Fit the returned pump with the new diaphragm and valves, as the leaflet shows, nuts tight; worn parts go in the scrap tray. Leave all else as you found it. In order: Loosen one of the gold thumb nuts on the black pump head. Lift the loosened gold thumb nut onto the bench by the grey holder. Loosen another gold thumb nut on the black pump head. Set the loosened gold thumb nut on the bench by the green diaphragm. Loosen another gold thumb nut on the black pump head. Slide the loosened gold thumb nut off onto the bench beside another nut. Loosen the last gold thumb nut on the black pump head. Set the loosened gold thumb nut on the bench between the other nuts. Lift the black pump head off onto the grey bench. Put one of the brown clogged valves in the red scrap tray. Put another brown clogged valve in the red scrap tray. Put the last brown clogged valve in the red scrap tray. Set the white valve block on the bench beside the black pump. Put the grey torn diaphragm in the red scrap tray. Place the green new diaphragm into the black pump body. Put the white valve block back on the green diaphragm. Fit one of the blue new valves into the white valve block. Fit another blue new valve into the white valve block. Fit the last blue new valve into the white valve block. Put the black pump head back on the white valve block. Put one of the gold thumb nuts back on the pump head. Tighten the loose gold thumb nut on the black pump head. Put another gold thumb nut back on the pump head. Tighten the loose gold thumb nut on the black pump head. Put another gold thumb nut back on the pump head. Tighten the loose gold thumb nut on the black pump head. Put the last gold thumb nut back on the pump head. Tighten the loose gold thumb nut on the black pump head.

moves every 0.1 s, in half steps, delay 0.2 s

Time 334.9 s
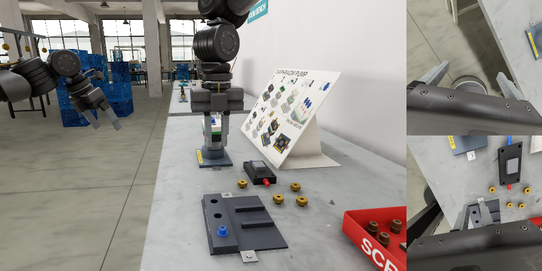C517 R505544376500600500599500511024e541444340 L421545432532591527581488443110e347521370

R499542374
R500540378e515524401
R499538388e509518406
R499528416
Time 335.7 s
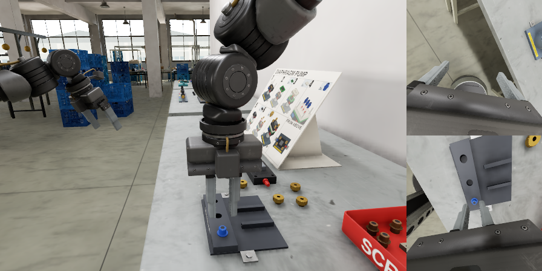C517 R505558334500600500599500511024e548453305 L421545432532591528581488443110e347521370

R500500500
hold
R500510498
R500530500
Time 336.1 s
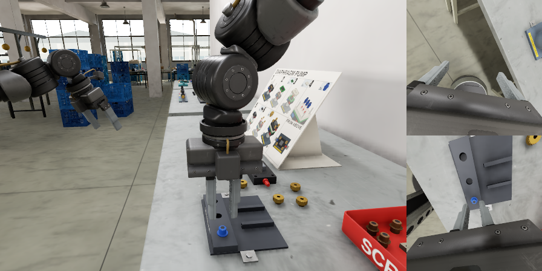C517 R505558334500600500599500511024e548453304 L421545432532591527581488443110e346521370

R498540500
R498534502
R500518500
R500508500
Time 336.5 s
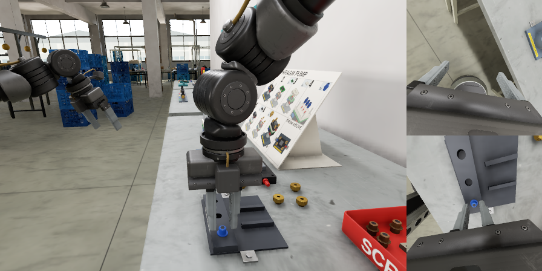C517 R505563334500600500599500511024e547456304 L421545432532591527581488443110e346521370

hold
hold
R500498500500500500476
hold
hold
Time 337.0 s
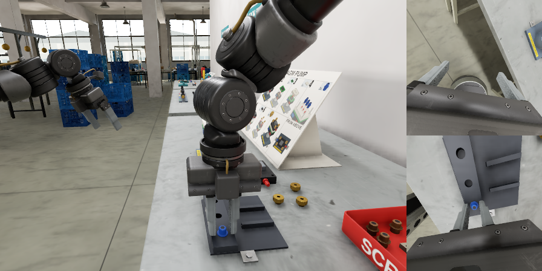C517 R505565334500600500599500511024e546458304 L421545432532591527581488443110e346521370

hold
R500500500
hold
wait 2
R500472502
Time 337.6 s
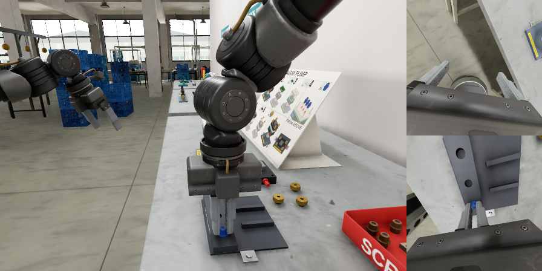C517 R505565334500600500599500511011e546458304 L421545432532591527581488443110e346521370

R500446510
R501436539e509462538
R499442571e505464572
R499446602e496466599
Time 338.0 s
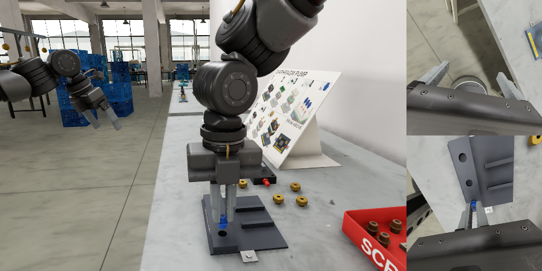C517 R505558335500600500599500510011e547455304 L421545432532591528581488443110e346521370

R500450618e488466606
R501452626
R501452624
R499452624
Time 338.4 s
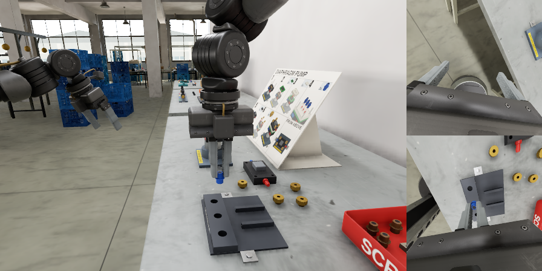C517 R505547356500600500599500511011e547448321 L421545433532591527581488443110e346521370

R499452624
R499452624
R501452624e460462584
R501450626e454458585
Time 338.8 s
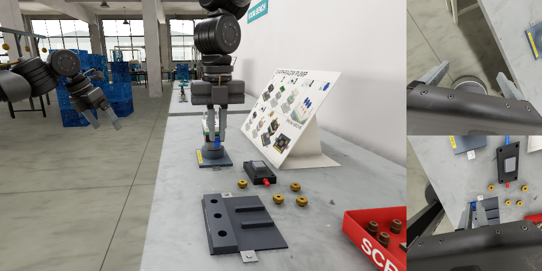C517 R505538382500600500599500511011e541441340 L421545432532591528581488443110e346521370

R501452624
R500456618
R500464608
R499498579
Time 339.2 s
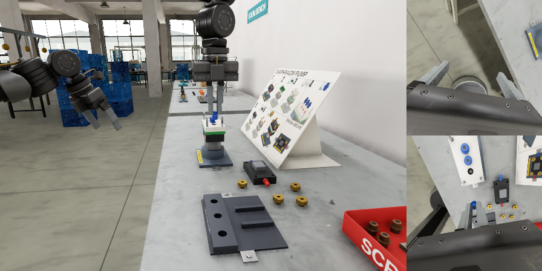C517 R505528407500600500599500511011e532434357 L421545432532591527581488443110e346521370

R500534545
R501558516
R503558505
R502538498
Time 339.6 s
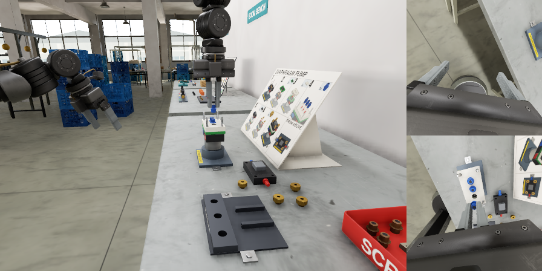C517 R504529422500600500599500511011e521434368 L420545433532591527581488443110e346521370

hold
R498500500
hold
hold
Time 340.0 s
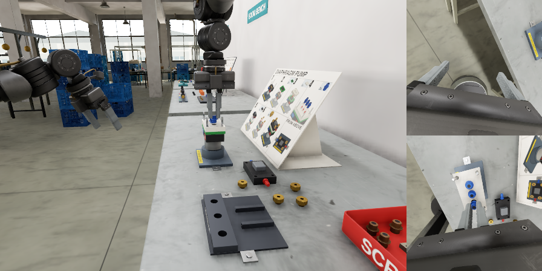C517 R505536422500600500599500511011e519439369 L421545432532591527581488443110e347521370

R502510498
R502518498
R500522500
R500520500
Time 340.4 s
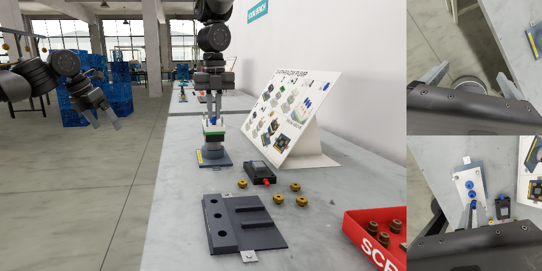C517 R505537421500600500599500511011e519440369 L421545432532591527581488443110e347521370

R500512500
hold
hold
R500504500500500500513
hold
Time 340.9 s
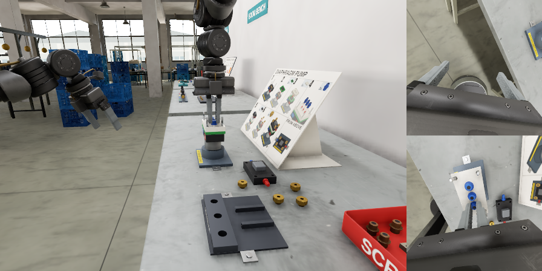C517 R504540421500600500599500511011e519442370 L421545432532591527581488443110e347521370

hold
hold
hold
hold
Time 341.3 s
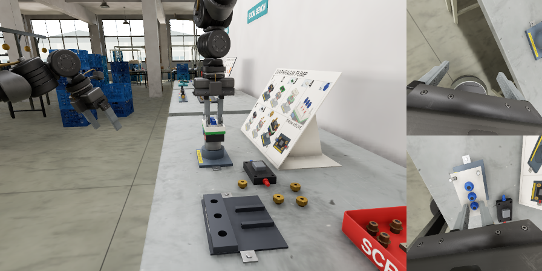C517 R504540421500600500599500511024e518442370 L421545432532591527581488443110e347521370

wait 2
R500472500e506476499
R505448497e516460493
R519442483e528454483
R535458466500500500520e538466469
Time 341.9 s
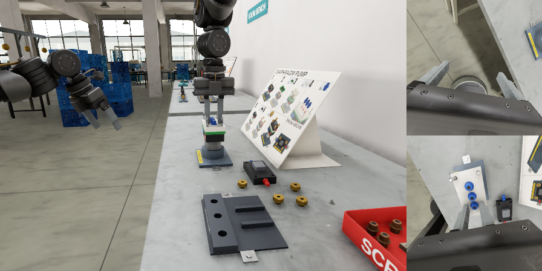C517 R504539421500600500599500511024e519441370 L421545432532591527581488443110e347521370

R561490446
R578524431
R581558426
R573576434
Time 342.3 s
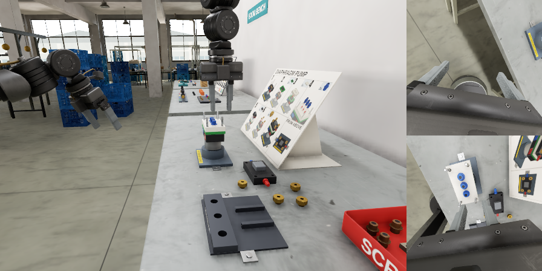C517 R511530416501600501599499511042e527434363 L420545432532591527581488443110e346520370

R561592444
R554594451
R542578463
R531556473
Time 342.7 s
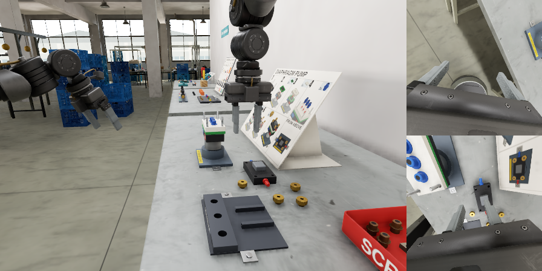C517 R527544402500600500599500511044e534442351 L421545432532591527581488443110e346520370

R517530487
hold
hold
R498498500
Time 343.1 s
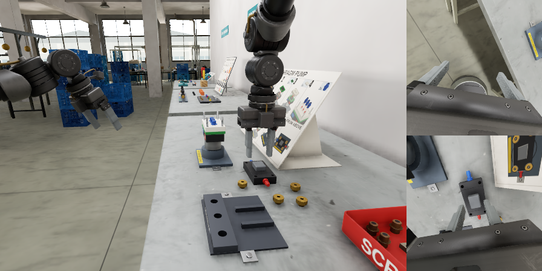C517 R534557396500600500599500511044e535450348 L421545432532591527581488443110e346520370

hold
R500510500
R500530500e490516512
R500540500
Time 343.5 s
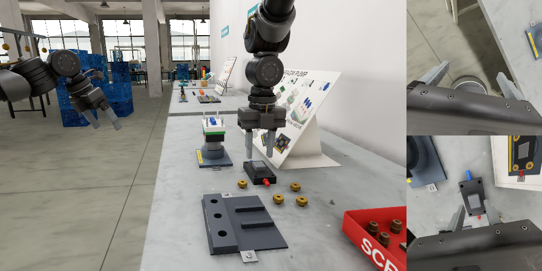C517 R533557396500600500599500511044e535450347 L421545432532591527581488443110e346520370

R500532500
R500520500
hold
hold
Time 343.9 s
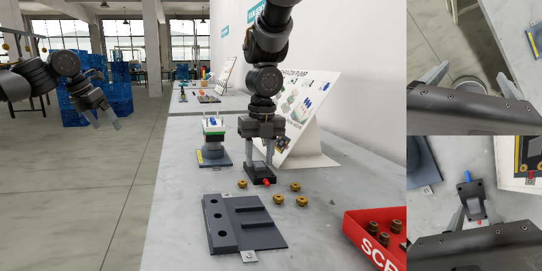C517 R534563396500600500599500511044e533454349 L421545432532591527581488443110e346521370

hold
R500500500500500500460
R500500500500500500460
R500500500500500500460
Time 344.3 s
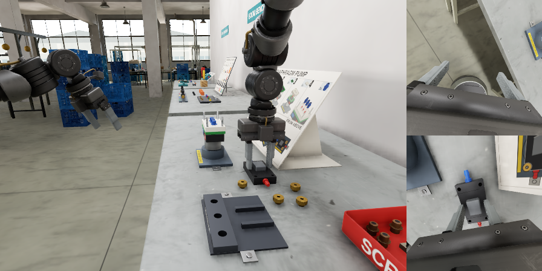C517 R534565396500600500599500511044e532455349 L421545432532591527581488443110e346521370

R500498500500500500465
hold
hold
hold
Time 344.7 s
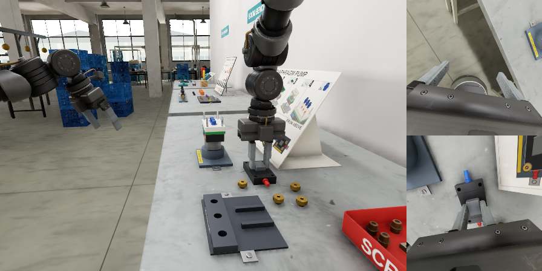C517 R534565396500600500599500511027e532455349 L421545432532591527581488443110e346521370

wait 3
R495476513
R491448529
R483414548
R477396557
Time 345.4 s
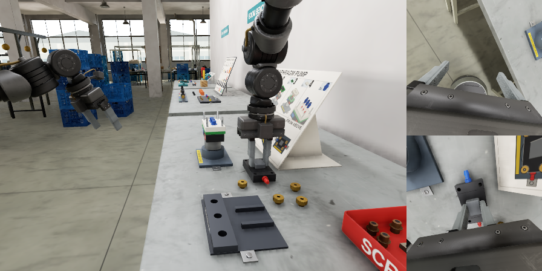C517 R533562398500600500599500511027e532454350 L421545432532591527581488443110e346521370

R476386563e490430541
R471386566e481426545
R457394567
R438406568
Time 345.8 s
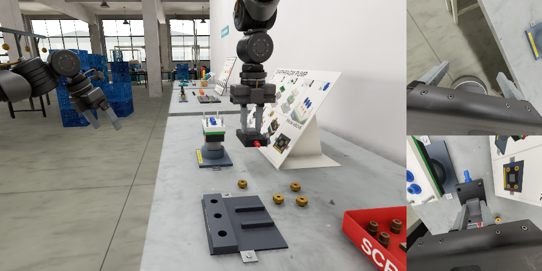C517 R529541409500600500599500511027e532442355 L421545432532591527581488443110e346521370

R413436563
R398468556
R411500540
R438520525500498500500
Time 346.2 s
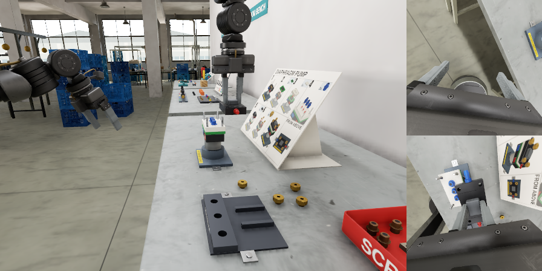C517 R515525422500600500599500510027e525431366 L421545432532591527581488443110e346521370

R471518511
hold
hold
hold
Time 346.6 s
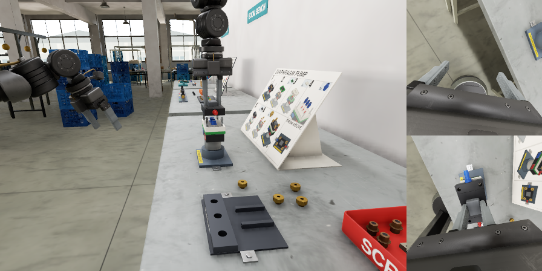C517 R504527427500600500599500511027e516434373 L421545433532591527581488443110e346521370

hold
R498506500
R498512500
R500514498
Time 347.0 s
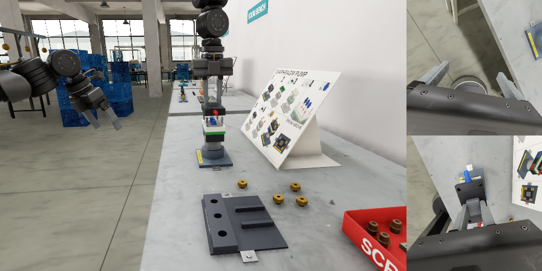C517 R504527427500600500599500511027e516434373 L421545432532591527581488443110e347521370

R500510500
R500506500
hold
hold
